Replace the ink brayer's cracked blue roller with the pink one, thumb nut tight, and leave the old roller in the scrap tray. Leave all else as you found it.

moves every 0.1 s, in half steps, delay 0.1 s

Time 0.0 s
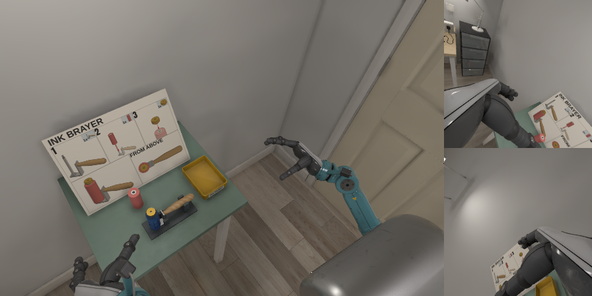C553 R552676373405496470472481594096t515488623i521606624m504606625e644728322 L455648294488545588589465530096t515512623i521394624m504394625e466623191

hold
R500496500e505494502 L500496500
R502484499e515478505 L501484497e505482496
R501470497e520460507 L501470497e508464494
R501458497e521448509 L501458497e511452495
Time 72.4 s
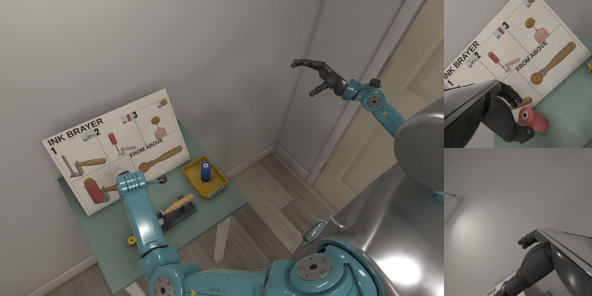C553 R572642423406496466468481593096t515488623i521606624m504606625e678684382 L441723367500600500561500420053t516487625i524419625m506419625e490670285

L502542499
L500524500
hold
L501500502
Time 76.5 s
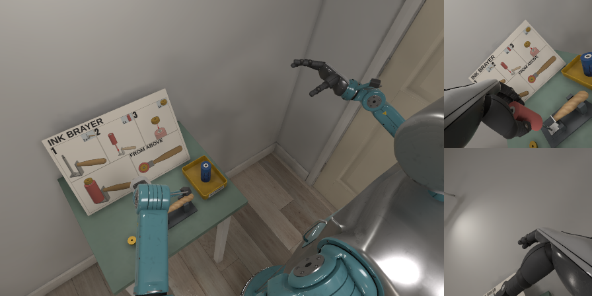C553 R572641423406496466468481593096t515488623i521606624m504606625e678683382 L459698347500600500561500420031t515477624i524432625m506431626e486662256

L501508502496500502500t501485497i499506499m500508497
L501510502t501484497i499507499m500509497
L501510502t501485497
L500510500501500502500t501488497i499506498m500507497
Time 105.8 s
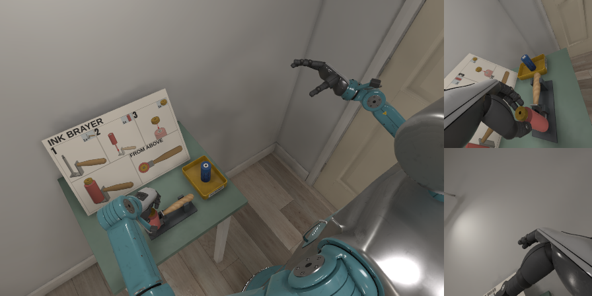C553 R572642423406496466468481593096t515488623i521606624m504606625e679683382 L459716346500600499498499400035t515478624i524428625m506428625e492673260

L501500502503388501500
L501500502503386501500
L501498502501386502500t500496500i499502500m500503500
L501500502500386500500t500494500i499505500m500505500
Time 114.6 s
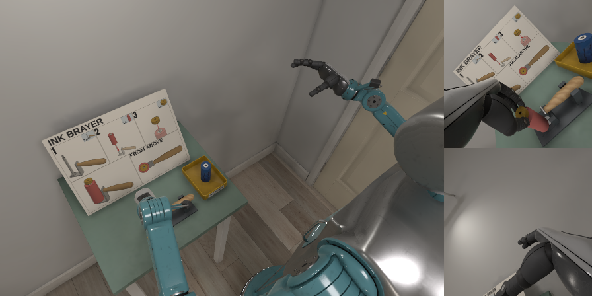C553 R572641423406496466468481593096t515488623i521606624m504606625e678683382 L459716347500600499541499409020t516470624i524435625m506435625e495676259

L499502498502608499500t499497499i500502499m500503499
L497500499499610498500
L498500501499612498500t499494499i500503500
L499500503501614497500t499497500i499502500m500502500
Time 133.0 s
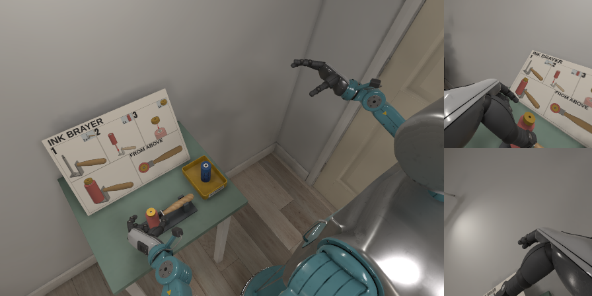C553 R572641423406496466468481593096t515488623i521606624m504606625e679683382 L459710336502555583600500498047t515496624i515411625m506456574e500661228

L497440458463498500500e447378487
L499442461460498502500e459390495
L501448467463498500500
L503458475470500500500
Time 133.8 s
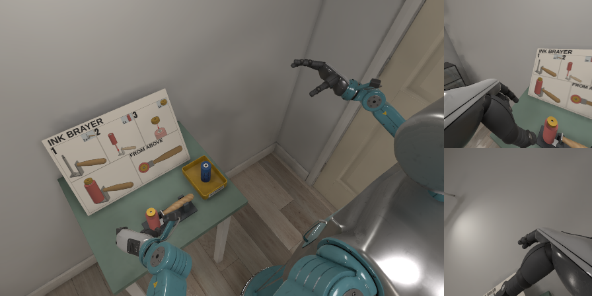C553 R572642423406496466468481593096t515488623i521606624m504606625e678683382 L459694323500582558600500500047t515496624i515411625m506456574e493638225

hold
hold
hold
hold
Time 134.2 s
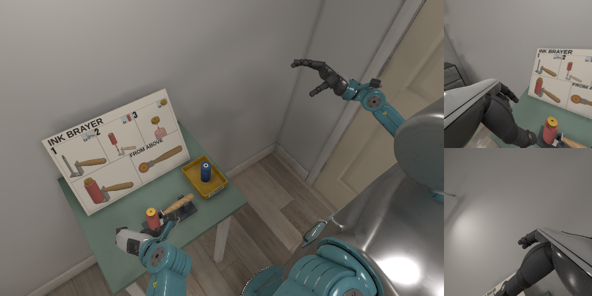C553 R572641423406496466468481593096t515488623i521606624m504606625e678683382 L459694323500582558600500500047t515496624i515411625m506456574e493638225

hold
hold
hold
hold
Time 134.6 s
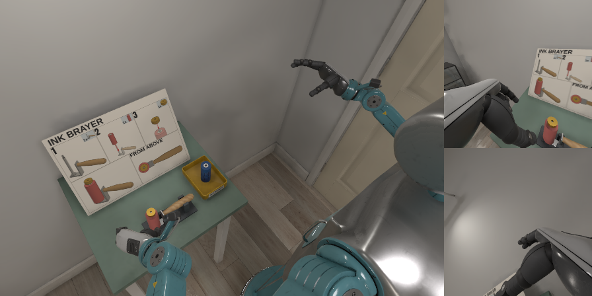C553 R572641423406496466468481593096t515488623i521606624m504606625e678683382 L459694323500582558600500500047t515496624i515411625m506456574e493638225

done
